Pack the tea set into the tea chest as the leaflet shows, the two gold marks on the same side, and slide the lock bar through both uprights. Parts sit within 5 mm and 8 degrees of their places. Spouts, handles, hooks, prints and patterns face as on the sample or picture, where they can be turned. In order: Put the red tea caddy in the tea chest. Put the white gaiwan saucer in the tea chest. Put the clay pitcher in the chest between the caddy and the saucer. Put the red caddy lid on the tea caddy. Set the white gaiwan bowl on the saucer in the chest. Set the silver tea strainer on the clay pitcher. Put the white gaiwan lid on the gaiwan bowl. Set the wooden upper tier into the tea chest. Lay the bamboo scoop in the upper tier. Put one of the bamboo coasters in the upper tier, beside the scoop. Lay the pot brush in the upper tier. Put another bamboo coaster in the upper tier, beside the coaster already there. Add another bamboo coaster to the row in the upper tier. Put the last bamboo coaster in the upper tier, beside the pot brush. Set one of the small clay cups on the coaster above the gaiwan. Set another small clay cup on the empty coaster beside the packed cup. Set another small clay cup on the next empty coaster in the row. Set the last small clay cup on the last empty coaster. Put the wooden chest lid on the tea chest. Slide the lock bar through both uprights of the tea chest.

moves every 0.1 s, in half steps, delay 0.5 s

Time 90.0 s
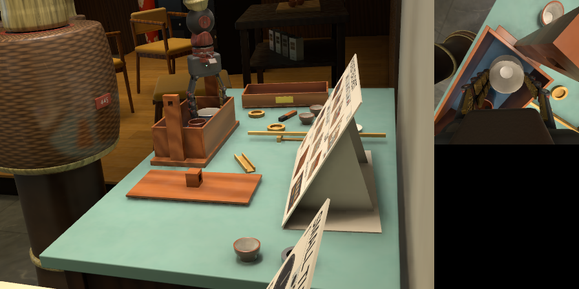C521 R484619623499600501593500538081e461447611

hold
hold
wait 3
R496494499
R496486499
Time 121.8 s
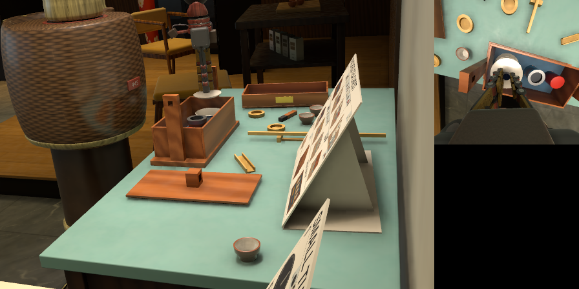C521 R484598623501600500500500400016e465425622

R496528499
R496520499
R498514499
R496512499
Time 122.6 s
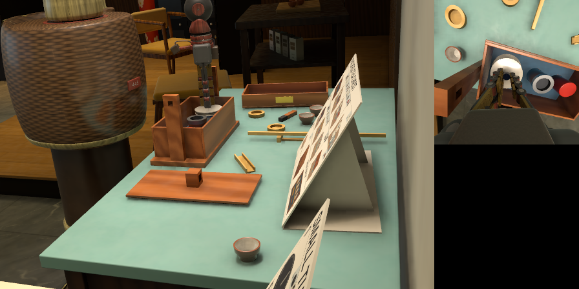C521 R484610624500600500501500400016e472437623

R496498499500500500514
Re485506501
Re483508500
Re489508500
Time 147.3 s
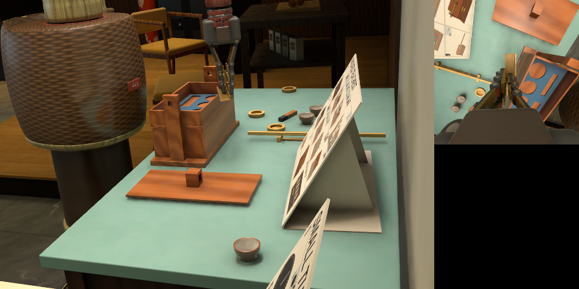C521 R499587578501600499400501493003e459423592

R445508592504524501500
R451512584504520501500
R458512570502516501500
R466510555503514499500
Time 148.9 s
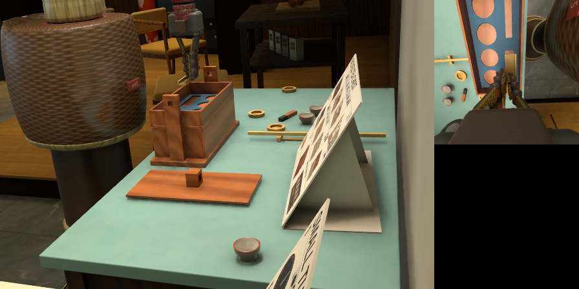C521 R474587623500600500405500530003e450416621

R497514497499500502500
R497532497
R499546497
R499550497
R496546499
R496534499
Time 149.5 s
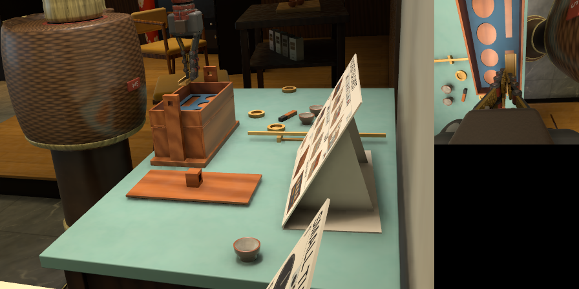C521 R474588623500600500405500530003e450416621

R494524498
R498516499
R496514499
hold
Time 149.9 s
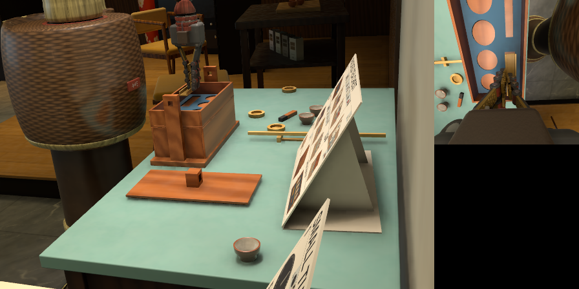C521 R474596622499600499405499530003e457424621

hold
hold
hold
R496498499500502500510
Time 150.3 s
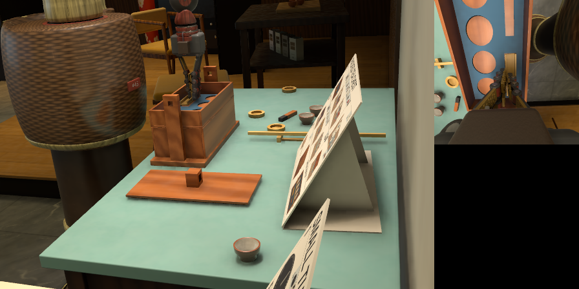C521 R474603622499600500405499530003e460430621

R496498499500502500504
R498498499500500500500
R498490499
R500480500500498500521
R508466501500494500500
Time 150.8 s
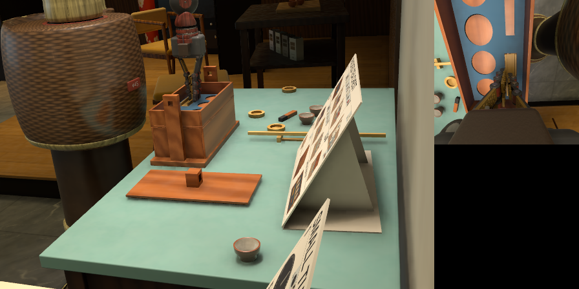C521 R474604622499600500405499530003e460431621

R519454501500490500500
R537448499500482500500
R549448500500476500500
R564444501500468500500
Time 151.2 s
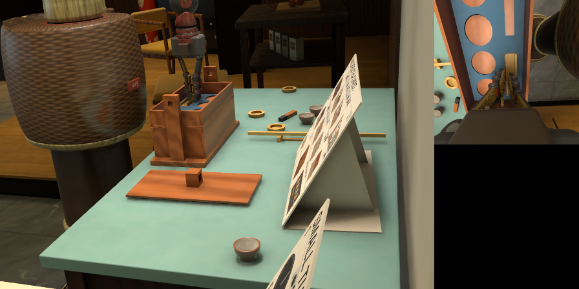C521 R474603622499600500405499530011e460430621

R572438502500464500500
R577434502500462500500
R575434501500462500500
R577434502501462498500
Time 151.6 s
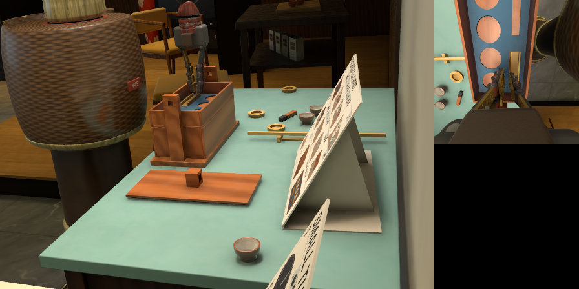C521 R478596622499600499403499524013e457424621

R575434501500462500500
R577432502500462500500
R577434502500462500500
R575438501501462498500
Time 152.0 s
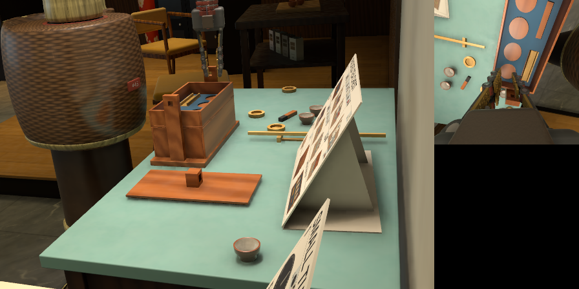C521 R492584623499600499400499500026e455417620

R570446501501460498500
R561462502500460500500
R551482500500462500500
R543502499500462500500
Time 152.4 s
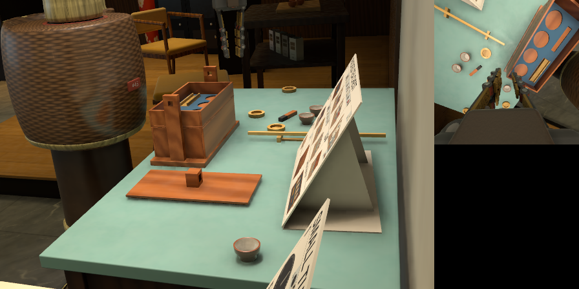C521 R508571623499600499404499473026e454412620

R537518499501462498500
R528534500501462498500
R522546500499462497500
R515558499499462497500
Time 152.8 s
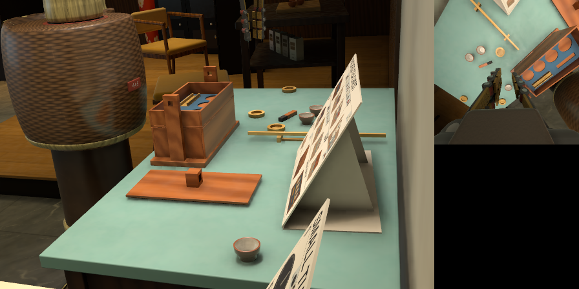C521 R523561623500600500415500447026e456411619

R511568500501462498500
R504580500500462500500
R503586499501462498500
R498594499501460498500
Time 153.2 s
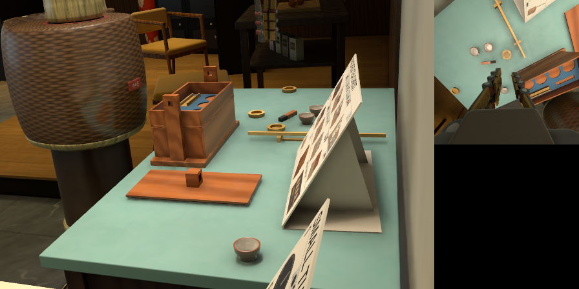C521 R532564623499600500432500427026e463416620

R496596499501462498500
R496598499499462497500
R498594499499464497500
R496586499501466498500
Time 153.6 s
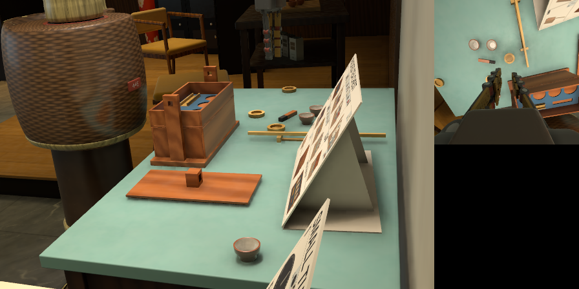C521 R535578623499600500454500411026e471425620

R496574499501470498500
R496558499501476498500
R496544499501482498500
R498528499501488498500
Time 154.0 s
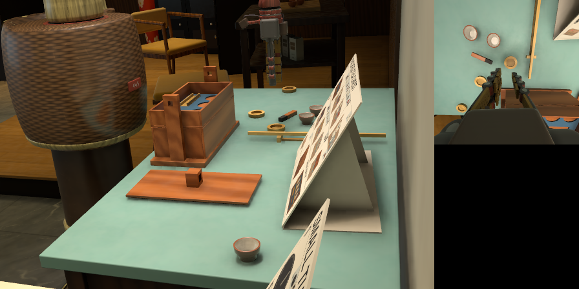C521 R535599623499600500480500402026e481439621

R498516499500492500500
R498504499
R498498499
R498496499499500497500
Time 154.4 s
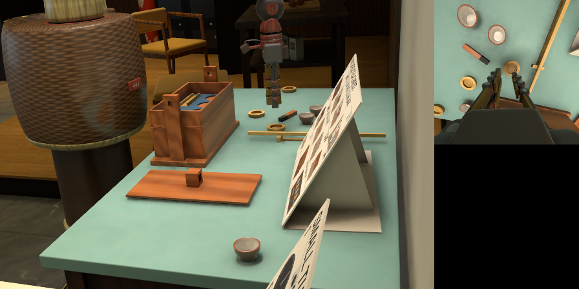C521 R535615623499600500502500400026e487452621

hold
hold
hold
hold
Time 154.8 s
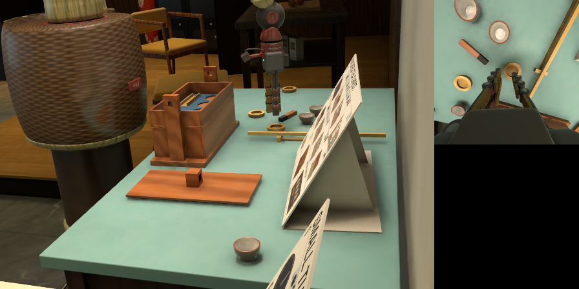C521 R535620623499600500508500400026e488456621

hold
R496502500
R495510502
R494524504502500501500
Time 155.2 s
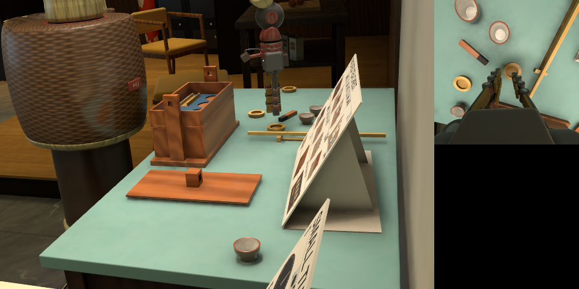C521 R535620623500600500508500400026e488456621

R494532504
R492536503
R496530500
R496520500
R498512499
R498504499
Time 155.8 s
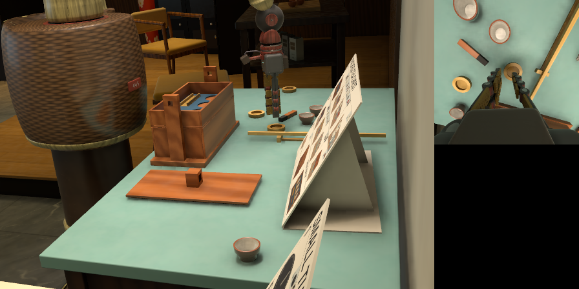C521 R535622624500600500508500400026e489458622

R498500499
hold
R498496499500498500481
hold
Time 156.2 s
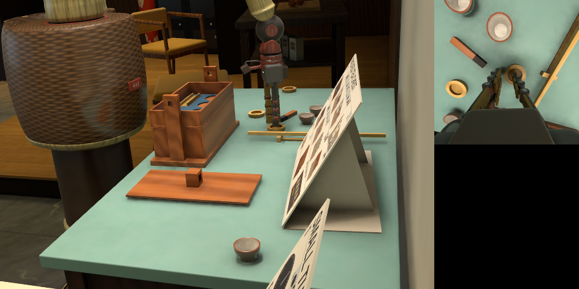C521 R534629625500600500508500400026e491464622

hold
hold
hold
hold
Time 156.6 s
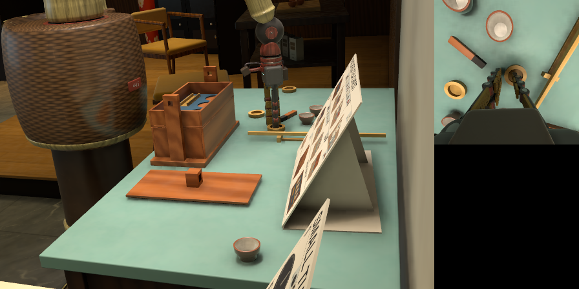C521 R534630625500600500508501400026e491465622

hold
hold
R496496499500500500496
hold
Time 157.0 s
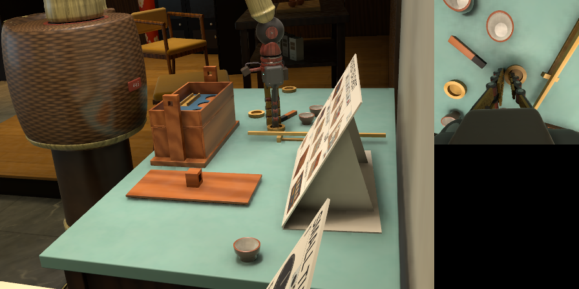C521 R535630625500600500509500400011e491465622

hold
hold
hold
hold
R497488501
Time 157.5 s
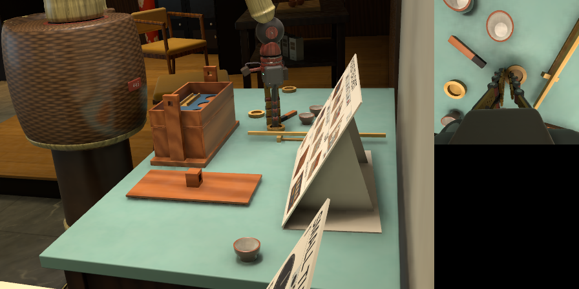C521 R534630625499600500509500400010e491465622

R496476500501500498504
R492462499501494498500
R482452497500488500500
R473444498499480502500
R465440497499472502500
R460438498500466500500
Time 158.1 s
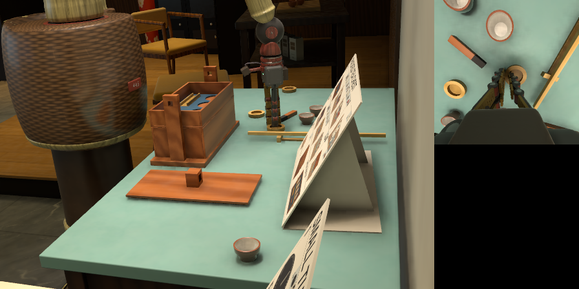C521 R534630625499600500509500400009e491465622

R456434498500462500500
R454430497499460502500
R454430497499460502500
R456430498499462502500
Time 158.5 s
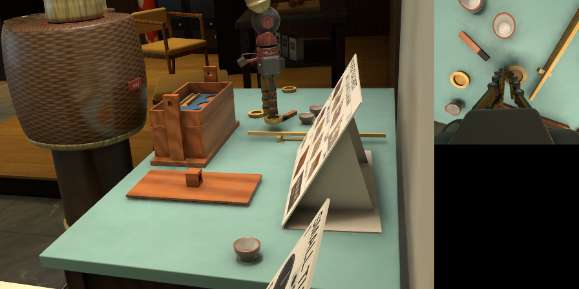C521 R532621624500600501517500401009e488456622

R454430497499462502500
R454430497500460500500
R454430497500460500500
R454430497499462502500
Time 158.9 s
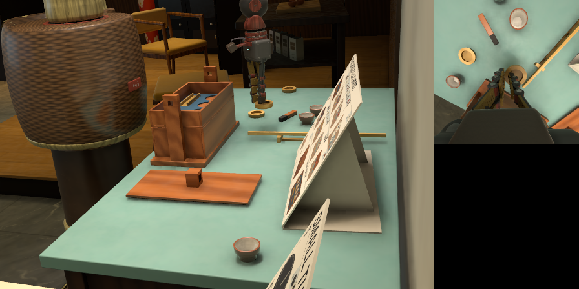C521 R523609624500600500542500409009e480443621

R454430497499462502500
R454432497499460502500
R454430497500460500500
R454430497500460500500
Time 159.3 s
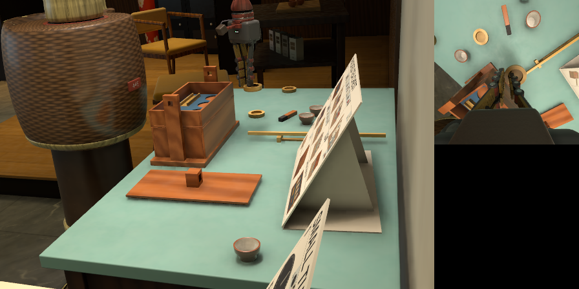C521 R515595624500600500565500424009e471430621

R454430497499462502500
R454434497499462502500
R456438498499462502500
R462450498500460500500
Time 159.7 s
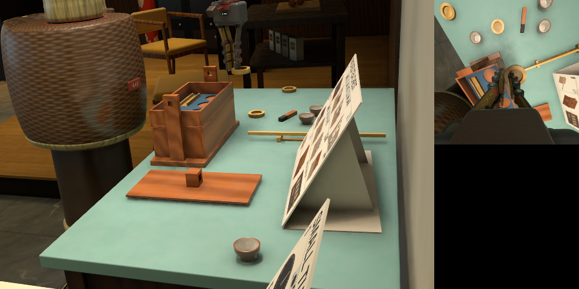C521 R505581624500600500583500445009e459418620

R467464498500460500500
R471484497499462502500
R474498496497462501500
R477510498498460499500
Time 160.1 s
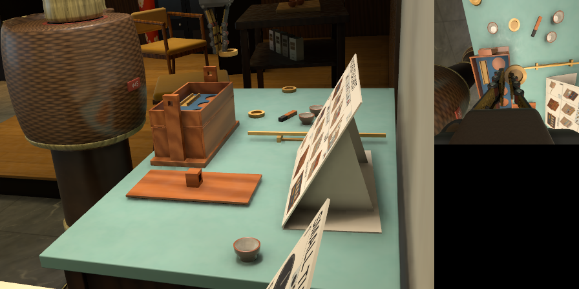C521 R496568623500600500595500470009e445407619

R481520499500460500500
R484532498500462500500
R488542498500462500500
R490552498501462498500
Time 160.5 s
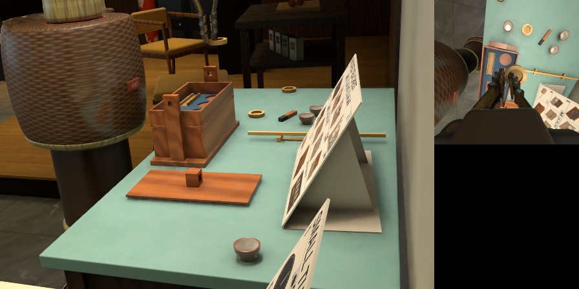C521 R490561623500600500600500497009e436401619

R492558499501462498500
R494560500499464497500
R496558499498466499500
R496550499500472500500
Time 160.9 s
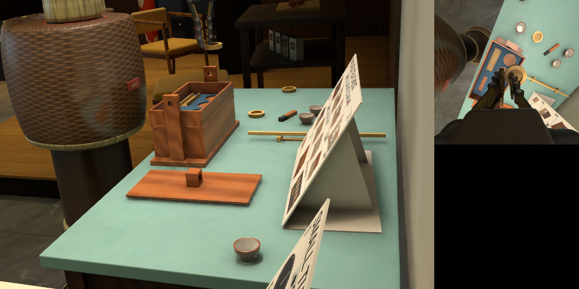C521 R486565623500600499597500525009e437403619

R496540499501478498500
R496524499501486498500
R496514499501492498500
R498504499
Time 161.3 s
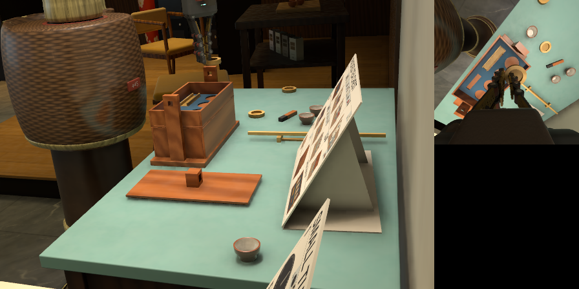C521 R485577623500600500587500550009e446410620

R498500499500498500500
hold
R498496499
hold
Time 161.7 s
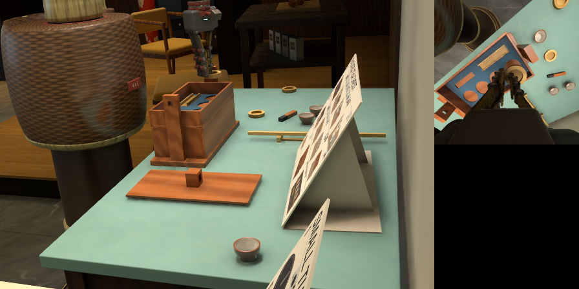C521 R485586623500600499577500563009e453417621

hold
hold
hold
R498504499
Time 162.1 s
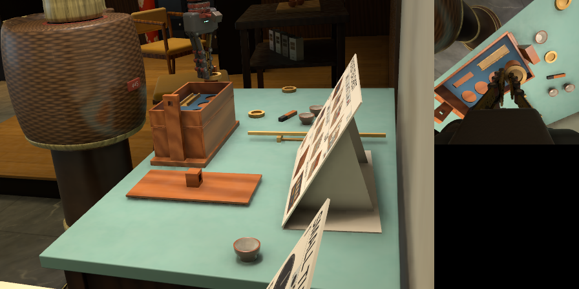C521 R485587623500600500576500565009e454418621

R499514497
R499532497
R499544497499500502500
R497550497
R498544499
R498532499
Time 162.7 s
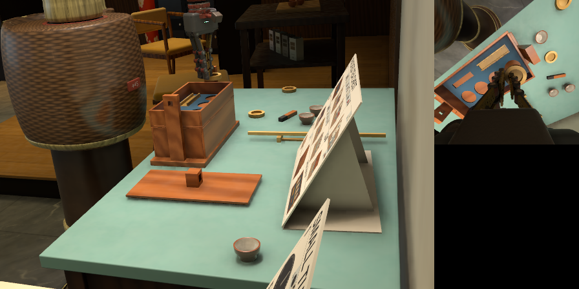C521 R485588623500600500576500565009e455418621

R496522499
R496516499
R496512499
R498506499
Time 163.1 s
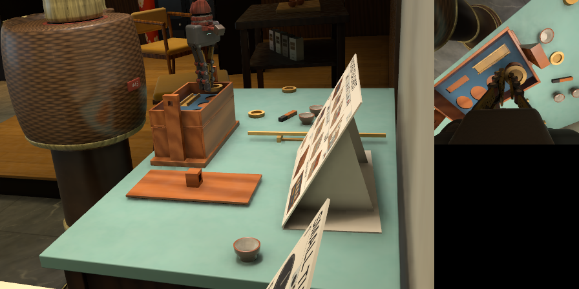C521 R485597623499600499576501565009e461425621

hold
hold
R498496499
hold
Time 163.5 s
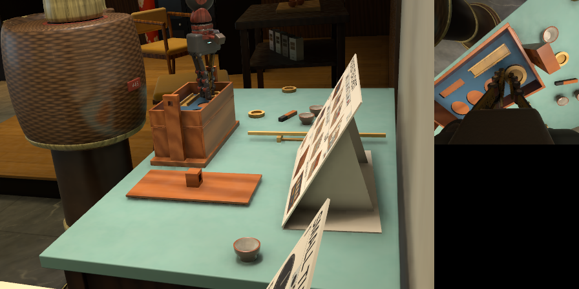C521 R485603623499600499576501565009e465430621

hold
R496498499
R496498499500500500510
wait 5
R498496499
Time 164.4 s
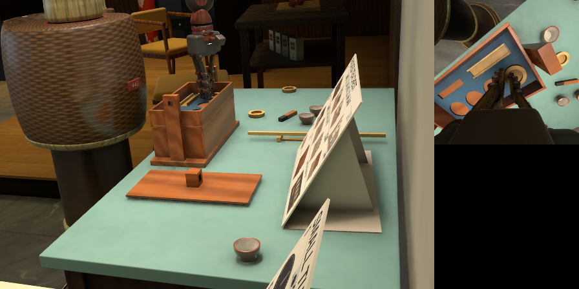C521 R485603623499600499576501565009e466431622

R498490499
R498482499
R498464499
R499448502501502498500
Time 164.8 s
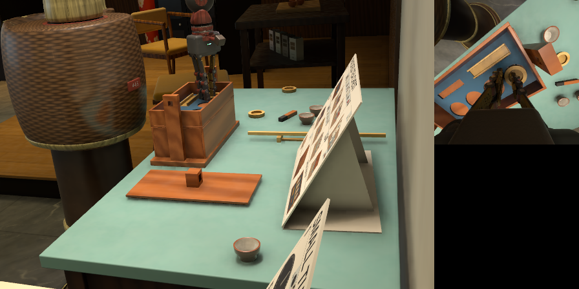C521 R485603623499600499576501565020e466431622

R503434503501504498500
R503430503500506500500
R515428506500510500500
R522434509500516500516
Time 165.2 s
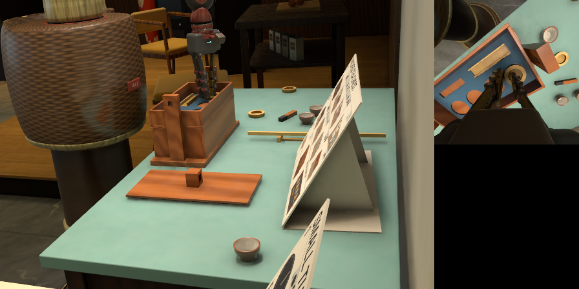C521 R485601623499600499576501565020e465430622

R535446514500524500500
R546462520501530503500
R555484523501536503500
R562504524500538500500
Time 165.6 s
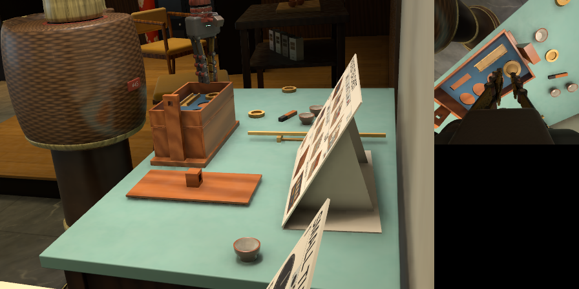C521 R486588623500600499578500562020e457420621

R558522522501538498500
R559532525501538498500
R557540524501540498500
R560544523501540498500
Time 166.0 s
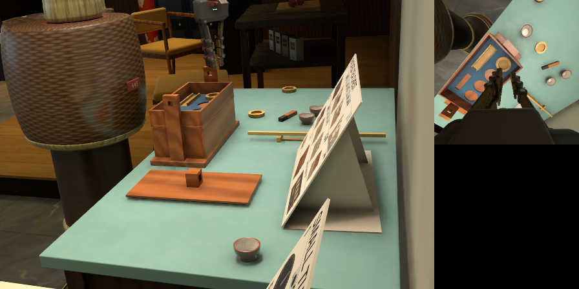C521 R495579627500600499588501547020e453414622

R560548523501538498500
R560548523501538498500
R557548524501540496500
R559546525501540496500
